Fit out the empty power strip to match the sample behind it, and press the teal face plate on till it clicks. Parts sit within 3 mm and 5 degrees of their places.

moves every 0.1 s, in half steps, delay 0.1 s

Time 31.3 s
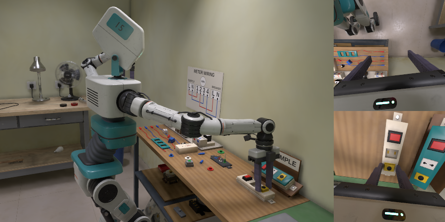C514 R604640484506599488590500543048e525573480 L433575692500600500445500583128e366541695

R479436541
R460444574
R448466593502502502500
R444488605
R441500610e502496500
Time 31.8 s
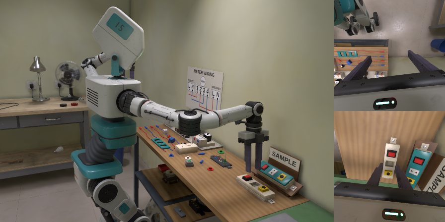C514 R593628504507599488591499542044e523571477 L433575692500600500445500583128e366541695

R440502612504500503500
R440500612505502503500
R441502610505502505500
R441502610505502505500
R440502612505504503500
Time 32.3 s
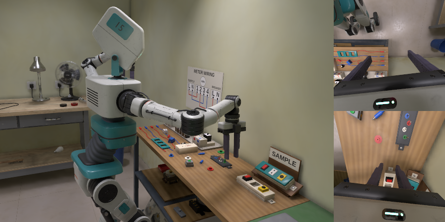C514 R577628533505599490591500541044e527572482 L433575692500600500445500583128e366541695

R440502612507504504500
R441500610507502506500
R441500608507504506500e530508551
R443500611509504504500
R443500611509504504500
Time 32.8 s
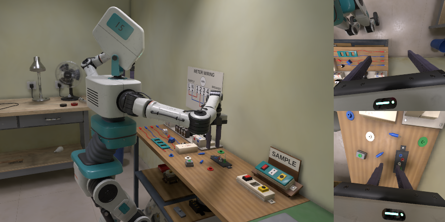C514 R560628564502600496593500538044e535575496 L433574692500600500445500583128e366541695

R441502610507504504500
R441500610507504504500
R443500611509504504500
R443500611510504502500
R443500609510504502500
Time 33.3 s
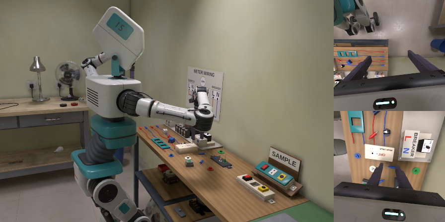C514 R543629594499600503594500534044e541579519 L433575692500600500445500583128e366541695

R443500609508504502500
R443500611508504502500
R441498610508502502500
R443498609506502501500
R443500609506502501500
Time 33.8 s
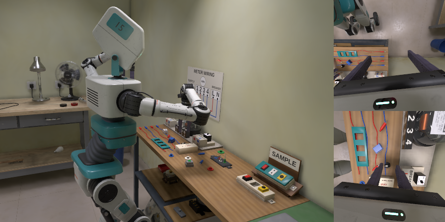C514 R527628624497600509595500531044e540580546 L433574692500600500445500583128e366541695

R443500609506502501500
R443500609506502501500
R443500609
R443502609
R446506605504500499500
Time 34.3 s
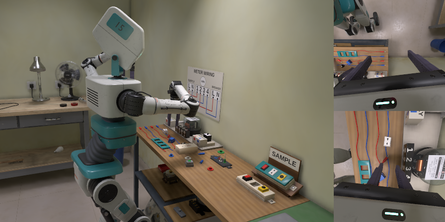C514 R510629654496599511596501530044e527577574 L433575692500600500445500583128e366541695

R455522589
R468538565
R482540537
R495532515
R502516502
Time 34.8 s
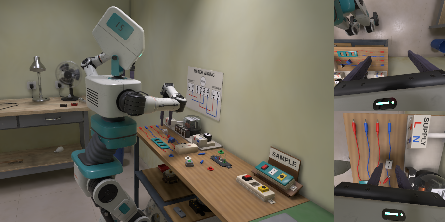C514 R502637669496599512596500529044e516578586 L433575692500600500445500583128e366541695

R502506498502500500500
hold
hold
R500516500
R498532500
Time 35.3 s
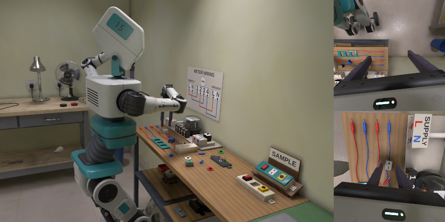C514 R502639668496599513596500530044e516579586 L433575692500600500445500583128e366541695

R498538500
R500532500
R500518500
hold
hold
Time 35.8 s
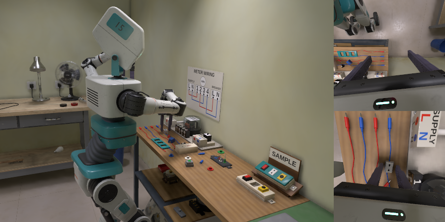C514 R502645668496599513596500529044e516583585 L433575692500600500445500583128e366541695

R500500498500500500460
R500500498500500500460
R500500500500500500460
hold
R500500500500500500464
hold
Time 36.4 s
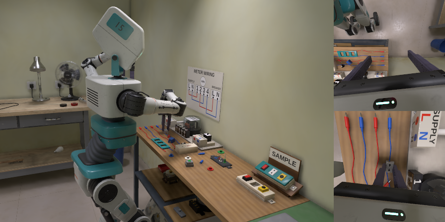C514 R502645668496599513596500529024e516583585 L433575692500600500445500583128e366541695

R500500500
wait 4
R500472500
R501440496
R510414482500504500500
R520406461500506500500
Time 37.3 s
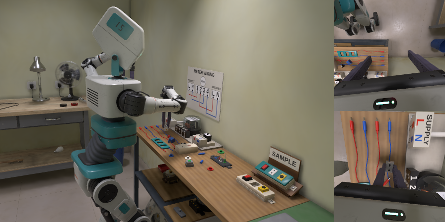C514 R502634667496599514596500528024e518577584 L433575692500600500445500583128e366541695

R536430432500506502500
R550464406498508502500
R557486393498510502500
R557498389498512502500e554520399
R557502389498516502500e544522397
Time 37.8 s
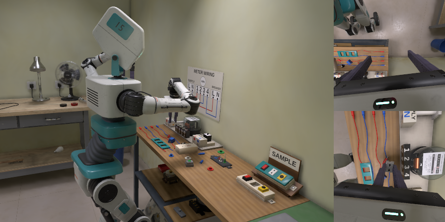C514 R516623642497599515598500520024e535576562 L433575692500600500445500583128e366541695

R559504390498520502500
R559504390498524502500
R559504390498526502500
R557502389498530502500
R557502391498534500500
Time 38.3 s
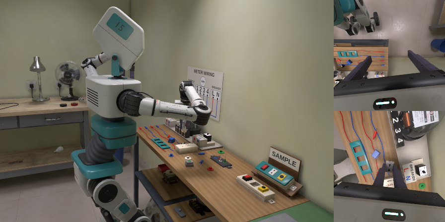C514 R533623613500599515600500497024e542579531 L433575692500600500445500583128e366541695

R557502391498536500500
R557502393498538502500
R557502393498540502500
R558502396498540500500
R558502396498540500500
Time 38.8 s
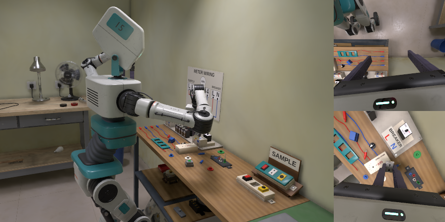C514 R549624584505599514592500461024e537578503 L433575692500600500445500583128e366541695

R557500393500540500500
R557500393500540500500
R557500393498538500500
R557500393498536500500
R557500393498534500500
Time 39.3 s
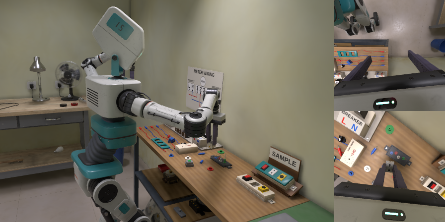C514 R563624557509599511574501433024e529574485 L433575692500600500445500583128e366541695

R559500392500532500500
R559502392500528500500
R557500391498524500500
R557500391498520498500
R557500391498518498500
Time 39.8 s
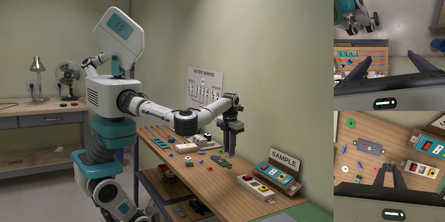C514 R581624525511599508552501415024e517569471 L433575692500600500445500583128e366541695

R557500391498514500500
R559508394498510500500
R556518397498508498500
R543538419498506498500
R527554446498504500500
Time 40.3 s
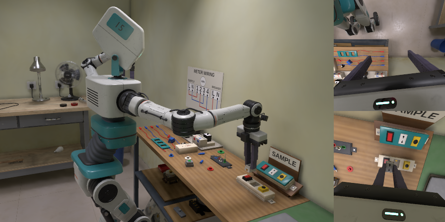C514 R595627499512599507543501410024e516569470 L433575692500600500445500583128e366541695

R513552474498504500500
R506538493
R502518500
hold
hold
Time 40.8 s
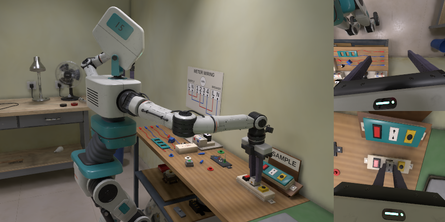C514 R598636494513599506542500409024e517570471 L433575692500600500445500583128e366541695

hold
R500500502
R501500504500498500500
R503502505
R502508502
R500510500
R500512500
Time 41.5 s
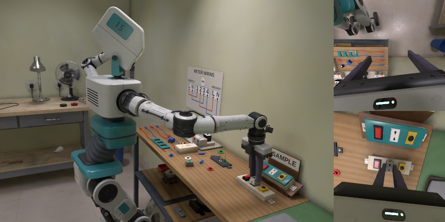C514 R599638495512599506542500409024e518571472 L433575692500600500445500583128e366541695

R500512500
R500512500
R500512500
R500510500
R500510500
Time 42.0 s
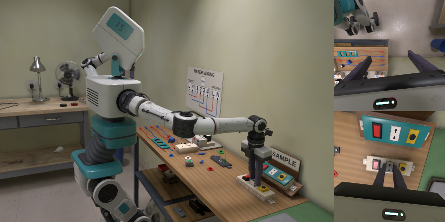C514 R599641495512599506542500409024e518571472 L433575692500600500445500583128e366541695

R500510500498500502510
R500508500498500502509
R500502500500500500500
hold
R500502500
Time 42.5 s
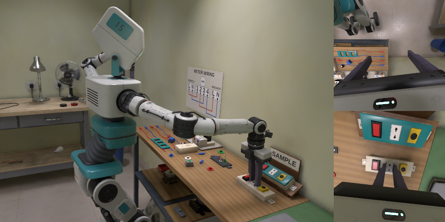C514 R599642494512599506542500409034e518572472 L433575692500600500445500583128e366541695

hold
hold
hold
R497472504
R492446511
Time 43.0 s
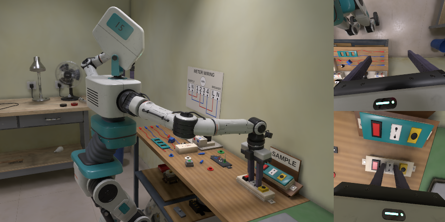C514 R598640495512599506542500409033e518571472 L433575692500600500445500583128e366541695

R472436535500496500500
R450442563500492502533
R432464582500490502500
R424488591500488502500
R421500594500482502500
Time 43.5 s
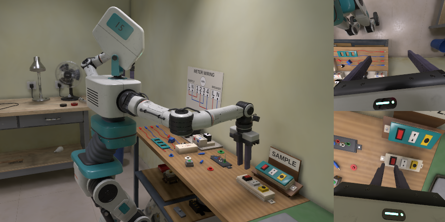C514 R584628512512599506549499413033e513567468 L433575692500600500445500583128e366541695

R421502598499476504500
R421502596501470504500
R421502596501464504500
R421502594499458506500
R424500591497454505500e537516530
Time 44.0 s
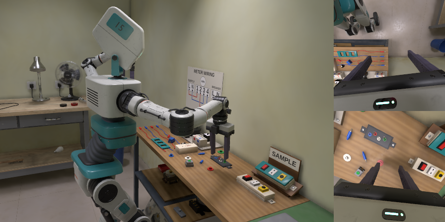C514 R562629537508599507573499431066e516569470 L433575692500600500445500583128e366541695

R427500589497452504500e539514537
R429500587497450504500
R430502584497448505500
R430500584497448504500
R430500584498448502500
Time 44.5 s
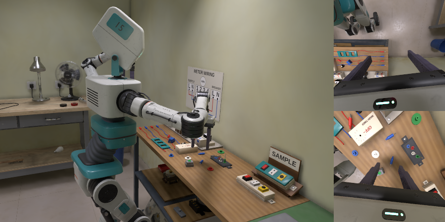C514 R542629561502600506596499473066e528575484 L433575692500600500445500583128e366541695

R430500584495448503500
R429500586495452503500
R429500587498454502500e540512602
R427500589498458500500e536494605
R424500593498464500500e531474617
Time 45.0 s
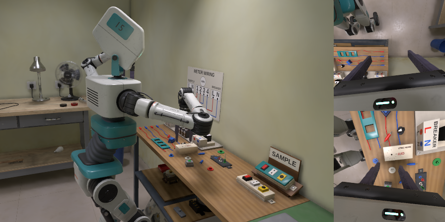C514 R522629584500600502598500518066e540579512 L433574692500600500445500583128e366541695

R424500593498470500500e520474622
R424500593500474502500e505482626
R423502595500480502500e495476624
R424508591500484500500e486480618
R437520579502490500500e481496594
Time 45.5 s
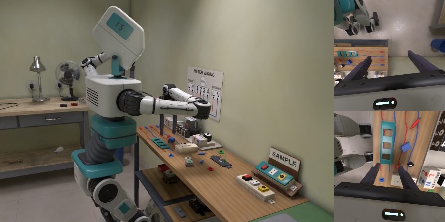C514 R503629607500600499592500539066e541573540 L433574692500600500445500583128e366541695

R451536561502494500500e480516567
R472538537
R489534514502498500500
hold
R500506500
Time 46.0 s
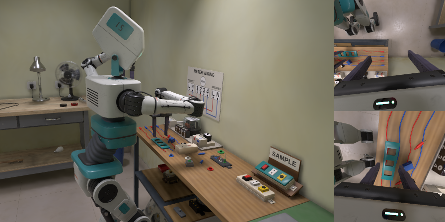C514 R493638618500600500590500544066e537576557 L433575692500600500445500583128e366541695

hold
hold
R502514500
R504528501500502500500
R504538501
R502544500500502502500
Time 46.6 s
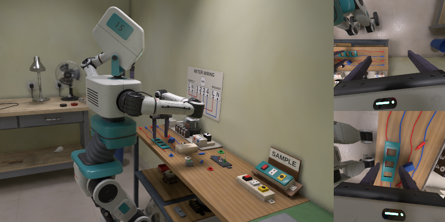C514 R494642618500600500590500543066e536579557 L433575692500600500445500583128e366541695

R500538498
R500528498
R500516500
hold
hold
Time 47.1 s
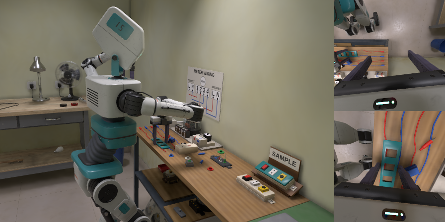C514 R494649618499600500590501543066e536582556 L433575692500600500445500583128e366541695

R500498500500500498460
R500498500500500498460
R500500500500500500460
R500500500500500500460
R500500500500500500490
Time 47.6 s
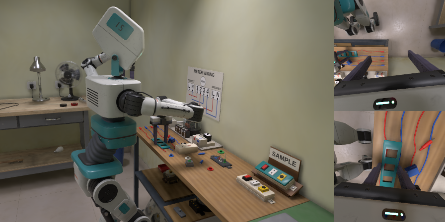C514 R494649618500600500591500542055e536582556 L433575692500600500445500583128e366541695

R500500500500500500490
R500500500500500500490
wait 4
R500472500
R502442498
R513416484
R527408467
R547428440500500502500
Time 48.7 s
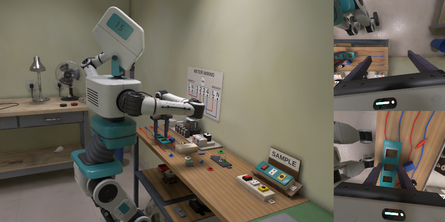C514 R496635616500600500591500543055e539574553 L433575692500600500445500583128e366541695

R566460420
R576486407
R577498404
R577502404
R577500404
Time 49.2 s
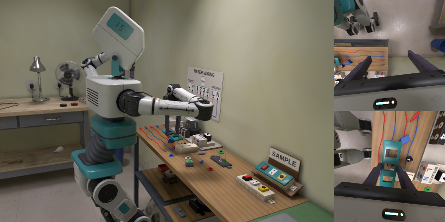C514 R515628593499600501591500543055e542572520 L433575692500600500445500583128e366541695

R579500404
R579502406
R577502405
R577500405
R579500406
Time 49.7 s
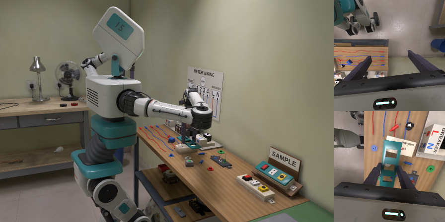C514 R537628567499600500591501542055e532571490 L433575692500600500445500583128e366541695

R579500406
R577500404
R577500404
R579500406
R579500406
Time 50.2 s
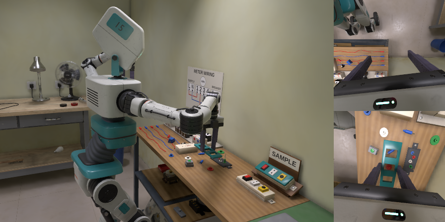C514 R559628541499600500591501542055e522569476 L433575692500600500445500583128e366541695

R579500406
R579500406
R579502406
R579502406
R579502406
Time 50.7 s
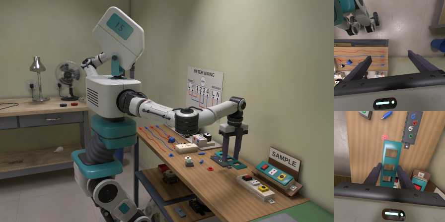C514 R581628515499600501591501542055e520568474 L433575692500600500445500583128e366541695

R576506409e521498519
R565524423498502498500e522496521
R551538443e520502522
R531540468e513510517
R513532488
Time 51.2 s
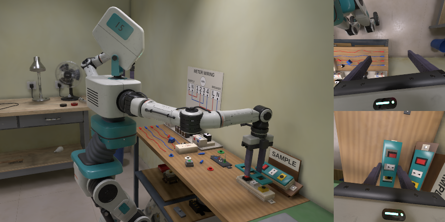C514 R598634495499600501591501541055e525569479 L433575692500600500445500583128e366541695

R504518501
hold
hold
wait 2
R502502502
R502506502
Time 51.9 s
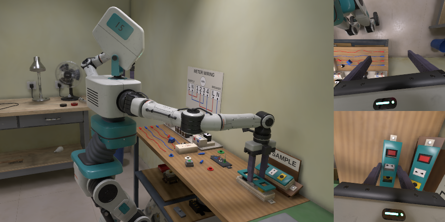C514 R599637494500600500591500542055e525570480 L433575692500600500445500583128e366541695

R502510502
R500510500
R500510500
R500510500500500498500
R500512500
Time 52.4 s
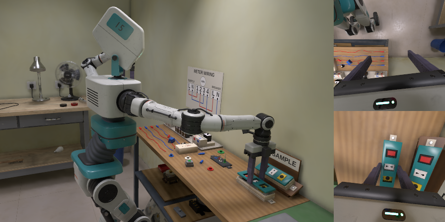C514 R599640494500600500591500542055e525571480 L433575692500600500445500583128e366541695

R500512500
R500508500
hold
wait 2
R500506500
R500512500
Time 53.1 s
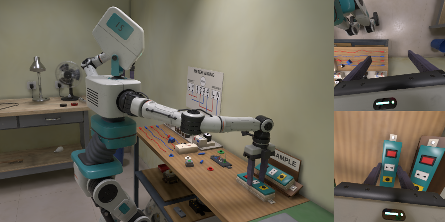C514 R599642494500600500591500542055e525571480 L432575692500600500445500583128e366541695

R500516500
R500522500
R500526500
R500530500
R500534500
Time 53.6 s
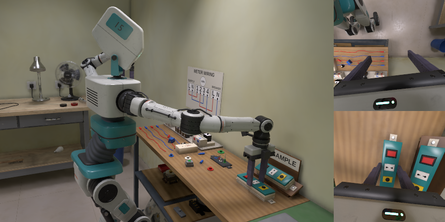C514 R599642494501600500591499542055e525571480 L432575692500600500445500583128e366541695

R500540500
R502506498
hold
hold
hold
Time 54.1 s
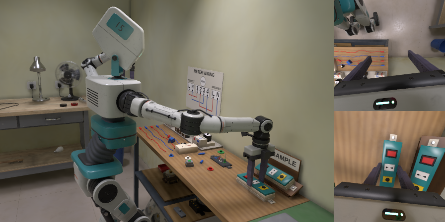C514 R599642494501600500591499542055e525571479 L432575692500600500445500583128e366541695

R502504500
hold
R500504500
R500500500
R500496500
hold
